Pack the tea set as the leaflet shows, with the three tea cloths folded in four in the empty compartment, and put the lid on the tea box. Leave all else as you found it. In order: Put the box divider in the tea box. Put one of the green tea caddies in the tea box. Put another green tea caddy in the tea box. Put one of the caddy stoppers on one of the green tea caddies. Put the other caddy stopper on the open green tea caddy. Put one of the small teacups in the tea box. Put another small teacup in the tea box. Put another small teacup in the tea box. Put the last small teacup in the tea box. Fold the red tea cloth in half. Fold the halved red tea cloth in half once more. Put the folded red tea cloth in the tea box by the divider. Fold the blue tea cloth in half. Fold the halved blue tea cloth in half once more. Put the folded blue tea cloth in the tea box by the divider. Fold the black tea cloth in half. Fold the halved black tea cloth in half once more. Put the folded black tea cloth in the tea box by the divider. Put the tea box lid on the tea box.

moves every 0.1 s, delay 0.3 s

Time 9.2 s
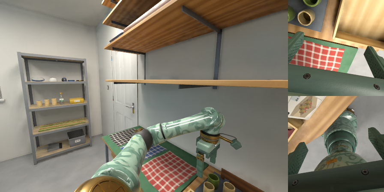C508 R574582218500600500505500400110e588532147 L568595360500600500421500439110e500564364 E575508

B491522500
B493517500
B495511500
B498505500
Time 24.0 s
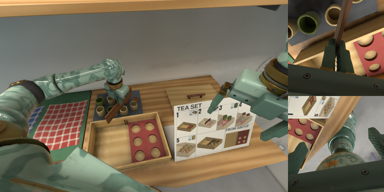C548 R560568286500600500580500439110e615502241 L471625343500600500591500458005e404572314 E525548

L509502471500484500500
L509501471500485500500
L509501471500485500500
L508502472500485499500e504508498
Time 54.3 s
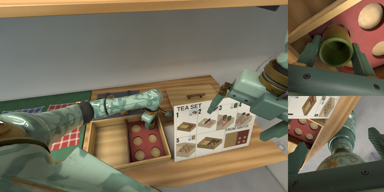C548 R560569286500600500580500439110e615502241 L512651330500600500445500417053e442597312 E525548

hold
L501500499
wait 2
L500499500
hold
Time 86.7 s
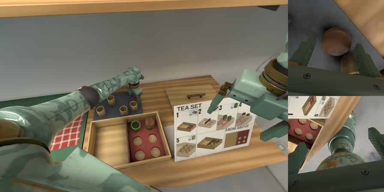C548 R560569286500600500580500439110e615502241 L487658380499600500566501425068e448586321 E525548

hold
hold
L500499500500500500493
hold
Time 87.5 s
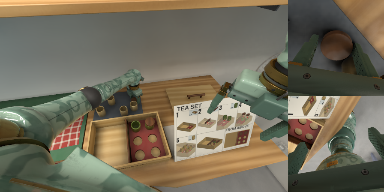C548 R560569286500600500580500439110e615502241 L487659381500600500566500425054e449586321 E525548

L500499500
hold
L500499500500500500493
hold
hold
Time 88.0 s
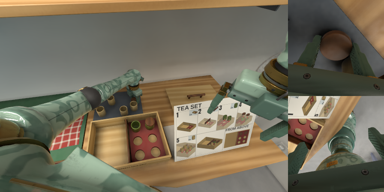C548 R560569286500600500580500439110e615502241 L487659381500600500566500425052e449586321 E525548

L500497499
L500493499
L500486500
L500480500
L500472499500501500500
L500467497500503500500
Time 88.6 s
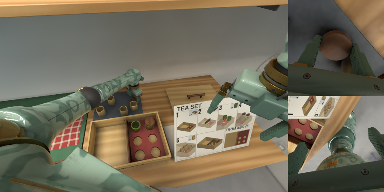C548 R560569286500600500580500439110e615502241 L487658380500600500566500425052e447586321 E525548

L500466494500505500500
L501469491499507500500
L501476487499510500500
L501484483499512500500
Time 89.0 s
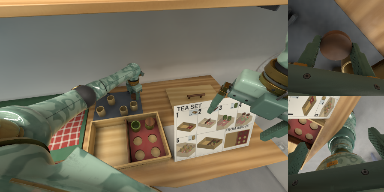C548 R560569286500600500580500439110e615502241 L487646380500600501564501423052e442584322 E525548

L501492479499514500500
L501497478499515500500
L502499477499516500500
L502499478500516500500
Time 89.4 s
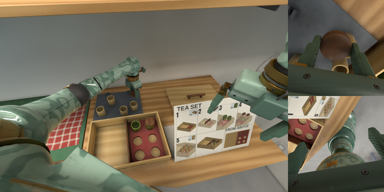C548 R560569286500600500580500439110e615502241 L487637374500600501551500414052e436584322 E525548

L502500477500516500500
L502500477499516500500
L502500477499515500500
L502499478500515500500
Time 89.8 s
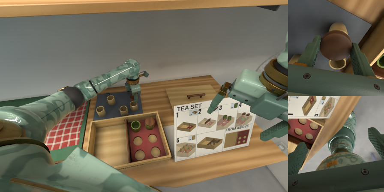C548 R560569286500600500580500439110e615502241 L488636364500600501530501405052e430586319 E525548

L502499478500516500500
L502499478499516500500
L502500477499515500500
L502500477500515500500
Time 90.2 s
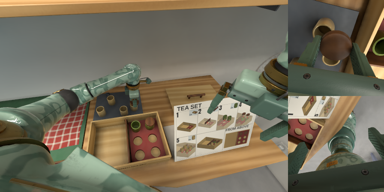C548 R560569286500600500580500439110e615502241 L489636355500600501508501400052e426587317 E525548

L502499478500516500500
L502499478499516500500
L502500477499516500500
L502500478500515500500
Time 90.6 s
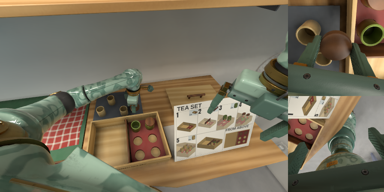C548 R560569286500600500580500439110e615502241 L490636345500600501484501401052e424588315 E525548

L502501479500514500500e498506494
L502503479500514500500
L502507482500512500500
L501511485499509500500
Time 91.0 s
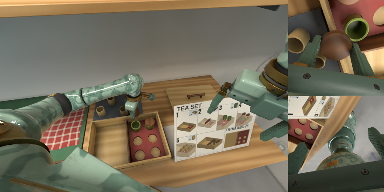C548 R560569286500600500580500439110e615502241 L491636336500600500462500407052e422589314 E525548

L501514489499506500500
L500514492500504500500
L500510494500503500500
L500506496500502500500
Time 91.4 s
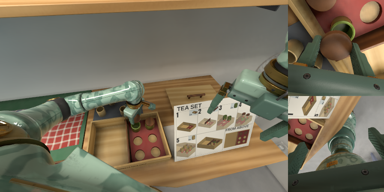C548 R560569286500600500580500439110e615502241 L492640329500600499448500414052e422592311 E525548

L500503498
hold
hold
hold
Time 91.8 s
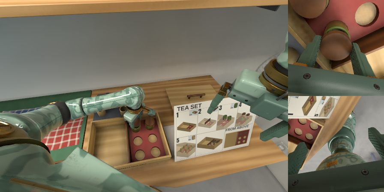C548 R560569286500600500580500439110e615502241 L492644327500600499445500417052e422594309 E525548

L499501500
L498503500501500499500
L498504500
L499504500
L500504500
L500504499
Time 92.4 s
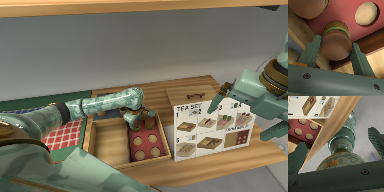C548 R560569286500600500580500439110e615502241 L491645327501600500445501417052e421595308 E525548

L500503499
L500503500
L500503500
L500504500
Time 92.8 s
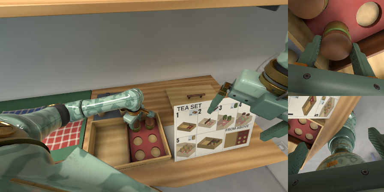C548 R560569286500600500580500439110e615502241 L491647327501600500445501417052e421595307 E525548

L499505500
L499506500
hold
hold
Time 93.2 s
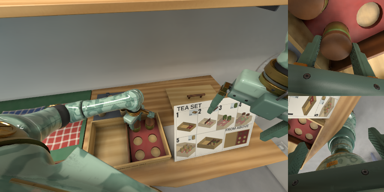C548 R560569286500600500580500439110e615502241 L491648327501600501445501417052e421596307 E525548

hold
L499506500
L499507500
L499508500
L499508500
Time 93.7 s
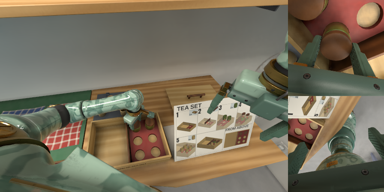C548 R560569286500600500580500439110e615502241 L491648327501600501445501417052e421596307 E525548

L499509500
L499510500
L499511500500500500500
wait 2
L499508500
L499506500
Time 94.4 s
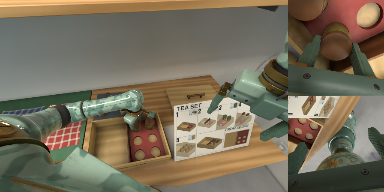C548 R560569286500600501580500439110e615502241 L491648327501600500445500417052e421596308 E525548

L499503500
L499500500
L499497500
L499495500
hold
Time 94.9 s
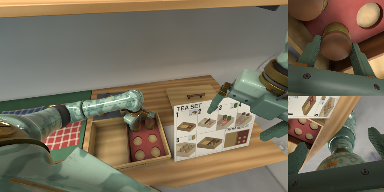C548 R560569286500600500580500439110e615502241 L491648327501600500445500417052e421595307 E525548

hold
hold
L501501500
L501502500
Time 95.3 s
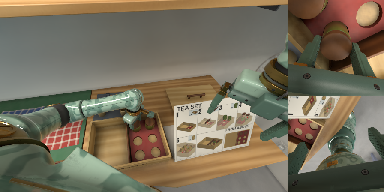C548 R560569286500600500580500439110e615502241 L491647327501600500445501417052e421595308 E525548

L500503499
L500503499
hold
hold
L500501500500500500510
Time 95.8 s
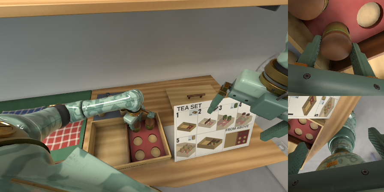C548 R560569286500600500580500439110e615502241 L491648327501600500445501417052e421595307 E525548

hold
hold
hold
hold
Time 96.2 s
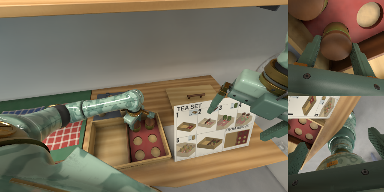C548 R560569286500600500580500439110e615502241 L491648327501600500445500417062e421596307 E525548

hold
L500497499
L500493499e500500500
L500487500
L499483502500499500500
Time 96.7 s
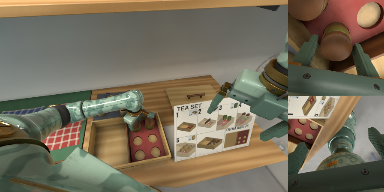C548 R560569286500600500580500439110e615502241 L491648327501600500445500417062e421595307 E525548

L498480507500496500500
L497481513500493500500
L496484521500490501500
L496488526500488501500
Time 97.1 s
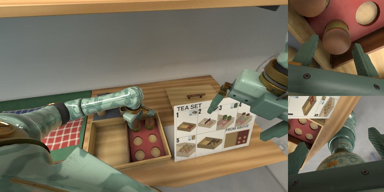C548 R560569286500600500580500439110e615502241 L491642328501600500447501415062e421593310 E525548

L496493529500486500500
L496497530500485500500
L496499530500485500500
L497501529500485500500
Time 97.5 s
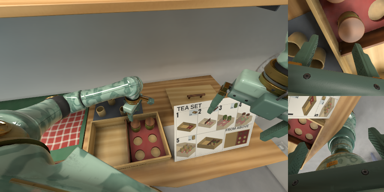C548 R560569286500600500580500439110e615502241 L489637338500600500462500408062e421589314 E525548

L497502528501485500500e510501503
L497503527501486500500
L497507525501487500500
L497510523501489500500
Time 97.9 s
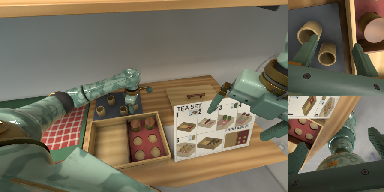C548 R560569286500600500580500439110e615502241 L488637351500600500483500401062e425588316 E525548

L497512519500492500500
L497513514500495500500
L498510509501497500500
L499507505501498500500
